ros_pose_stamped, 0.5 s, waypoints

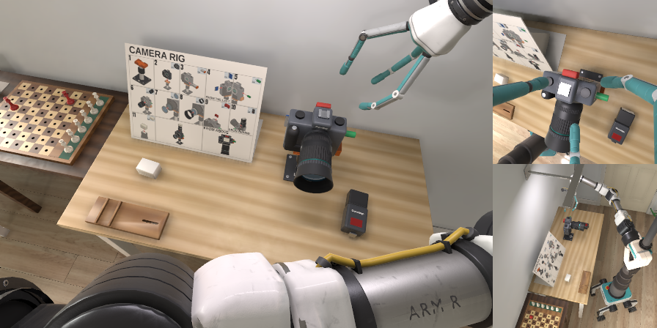R 378 -654 361, 30 26 -92, -64 -65 -40, 82, tips 0 -48 200, 41 23 199, -41 24 200. Base. Camera 10 -284 767, 50 -16 -85, -27 -96 2
pose: {position: {x: 0.3778, y: -0.6536, z: 0.3610}, orientation: {x: -0.905, y: 0.374, z: -0.091, w: 0.183}}
gripper: {position: 0.0820}
thumb: {thumb_x: 0.0000, thumb_y: -0.0475, thumb_z: 0.1997}
index: {index_x: 0.0411, index_y: 0.0233, index_z: 0.1994}
middle: {middle_x: -0.0411, middle_y: 0.0237, middle_z: 0.1996}
base: {forward: 0.0000, left: 0.0000, turn_left: 0.000}

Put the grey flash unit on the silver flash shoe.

pose: {position: {x: 0.3287, y: -0.6815, z: 0.3108}, orientation: {x: -0.749, y: 0.629, z: 0.009, w: 0.210}}
gripper: {position: 0.0822}
thumb: {thumb_x: 0.0000, thumb_y: -0.0478, thumb_z: 0.1997}
index: {index_x: 0.0407, index_y: 0.0233, index_z: 0.1995}
middle: {middle_x: -0.0414, middle_y: 0.0238, middle_z: 0.1996}
base: {forward: -0.0001, left: 0.0001, turn_left: 0.000}
